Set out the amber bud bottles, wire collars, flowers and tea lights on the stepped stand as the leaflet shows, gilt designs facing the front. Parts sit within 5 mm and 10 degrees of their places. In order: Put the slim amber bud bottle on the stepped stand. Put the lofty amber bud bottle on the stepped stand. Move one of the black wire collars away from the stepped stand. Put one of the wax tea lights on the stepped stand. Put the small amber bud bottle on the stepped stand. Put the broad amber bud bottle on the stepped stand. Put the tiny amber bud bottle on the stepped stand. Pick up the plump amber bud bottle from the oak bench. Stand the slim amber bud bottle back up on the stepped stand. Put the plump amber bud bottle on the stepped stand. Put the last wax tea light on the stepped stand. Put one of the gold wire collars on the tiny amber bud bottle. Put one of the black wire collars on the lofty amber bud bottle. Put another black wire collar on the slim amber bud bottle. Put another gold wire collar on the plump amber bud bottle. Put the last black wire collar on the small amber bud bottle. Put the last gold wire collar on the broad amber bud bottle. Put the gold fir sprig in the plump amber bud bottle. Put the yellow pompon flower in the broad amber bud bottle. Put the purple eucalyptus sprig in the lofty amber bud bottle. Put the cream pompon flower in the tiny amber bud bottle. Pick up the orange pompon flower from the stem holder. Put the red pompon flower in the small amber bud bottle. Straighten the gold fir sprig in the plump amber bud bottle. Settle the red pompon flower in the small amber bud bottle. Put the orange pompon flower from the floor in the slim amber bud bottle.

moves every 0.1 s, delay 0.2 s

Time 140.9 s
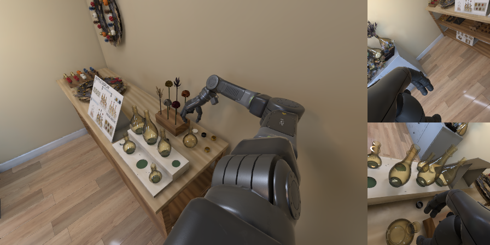C540 R511625402500600500400500502041t515519624i524576625m506576625r490540565l479539559e575571340 L362567208500600501557500418044t515483624i524423625m506424625r490460566l479461559e408548124 E443540

hold
Re499506500
Re498514498
Re495524497
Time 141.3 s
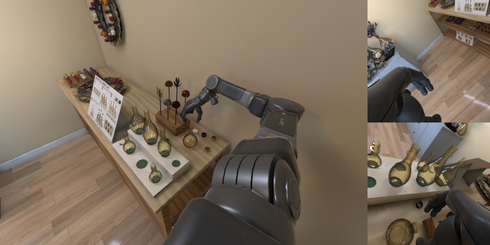C540 R511625402500600500400500502047t515516624i524579625m506578625r490540566l478539560e575571340 L362567208500600501557500418044t515483624i524423625m506424625r490460566l479461559e408548124 E443540

Re493527496
Re491528496
Re488528497
Re485529497
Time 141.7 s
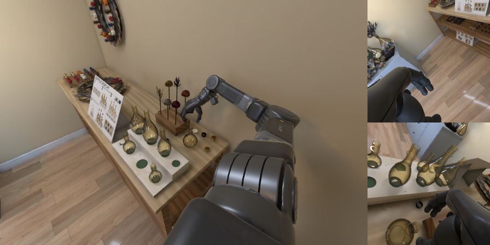C540 R511625402500600500400500502047t515516624i524579625m506578625r490540566l478539560e573579339 L362566208500600501557501418044t515483624i524423625m506424625r490460566l479461559e408548124 E443540

Re483528497
Re481526498
R499499500500499500500e478525498
Re476524498
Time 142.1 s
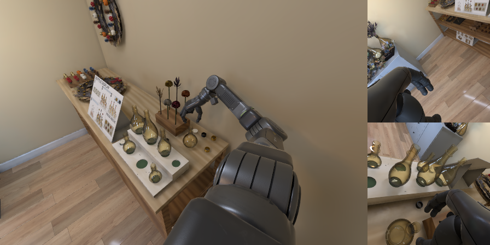C540 R511625402500600500400500502047t515516624i524579625m506578625r490540566l478539560e567590337 L362567208500600501557500418044t515483624i524423625m506424625r490460566l479461559e408548124 E443540

Re480517499
hold
hold
hold
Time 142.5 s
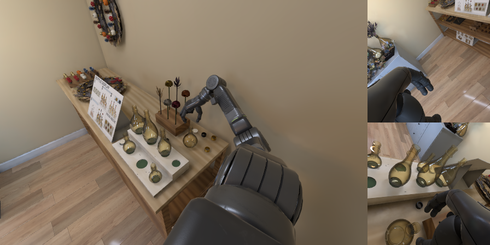C540 R511625402500600500400500501047t515516624i524579625m506578625r490540566l478539560e559600337 L362566208500600501557500418044t515483624i524423625m506424625r490460566l479461559e408548124 E443540

hold
R500509498
R499518498500501500500
R499525498
